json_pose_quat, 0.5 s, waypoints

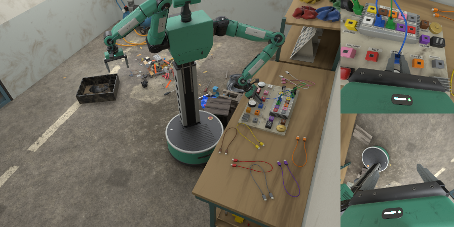R 262 -538 510, 0 0 -100, 0 -100 0, 110. L 477 381 74, 51 51 -70, 71 -70 1, 15. Base. Camera 1817 -521 1471, -72 12 -68, 28 95 -12
{"right": {"position": [0.262, -0.538, 0.510], "rotation": [0.000, 1.000, 0.000, -0.001], "gripper": 0.110}, "left": {"position": [0.477, 0.381, 0.074], "rotation": [0.147, -0.850, -0.355, -0.359], "gripper": 0.015}, "base": [0.000, 0.000, 0.000]}

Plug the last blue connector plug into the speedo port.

{"right": {"position": [0.262, -0.537, 0.510]}, "left": {"position": [0.477, 0.381, 0.063], "rotation": [0.145, -0.853, -0.355, -0.355], "gripper": 0.008}}
